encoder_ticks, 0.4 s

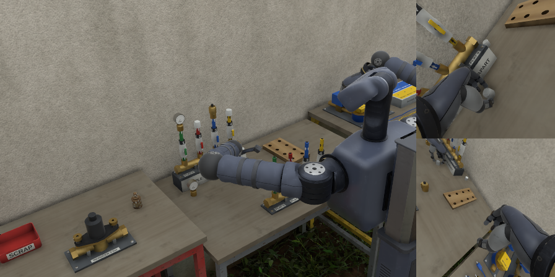R joints 95 81 -75 102 100 -72 -7, 502 -390 254, 0 1 -100, 87 49 0, 23, tips 15 21 124, 15 73 126, 6 43 74, -10 40 66, -22 39 59. L joints 91 38 -112 89 65 -37 43, 628 146 25, 0 0 -100, -91 42 0, 16, tips 15 -24 124, 15 -68 126, 6 -43 74, -10 -40 66, -22 -39 59. Torso joints 595. Base. Camera -756 1034 1173, 75 -42 -50, -53 -85 -8
3123,2969,1197,3212,3185,1228,1967,23,15,21,124,15,73,126,6,43,74,-10,40,66,-22,39,59,3087,2481,769,3064,2791,1624,2534,16,15,-24,124,15,-68,126,6,-43,74,-10,-40,66,-22,-39,59,595,0,0,2048

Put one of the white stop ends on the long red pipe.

3123,2969,1197,3212,3185,1228,1967,23,15,21,124,15,73,126,6,44,74,-10,40,66,-21,39,59,3082,2480,769,3062,2784,1627,2539,0,15,-28,124,15,-61,126,6,-44,74,-10,-40,66,-22,-39,59,595,0,0,2048
